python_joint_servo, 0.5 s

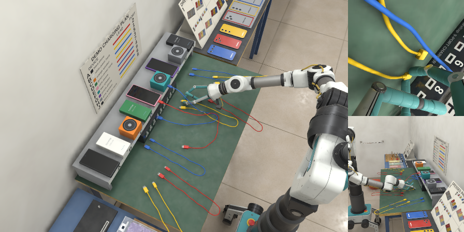R joints 6 58 -32 83 -73 12 125, 625 -352 5, 78 31 -54, 50 21 84, 39, tips 0 53 154, 10 5 200, -11 5 200. Torso joints 433. Base. Camera 223 572 1385, 25 -49 -83, -90 -44 -1
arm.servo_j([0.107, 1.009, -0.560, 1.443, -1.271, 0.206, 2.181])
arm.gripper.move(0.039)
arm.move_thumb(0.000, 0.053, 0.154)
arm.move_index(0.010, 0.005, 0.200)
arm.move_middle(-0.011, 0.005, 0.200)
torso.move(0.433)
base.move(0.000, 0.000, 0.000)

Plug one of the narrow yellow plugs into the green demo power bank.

arm.servo_j([0.161, 1.082, -0.666, 1.519, -1.344, 0.149, 2.326])
arm.gripper.move(0.023)
arm.move_index(0.004, 0.004, 0.198)
arm.move_middle(-0.004, 0.003, 0.198)
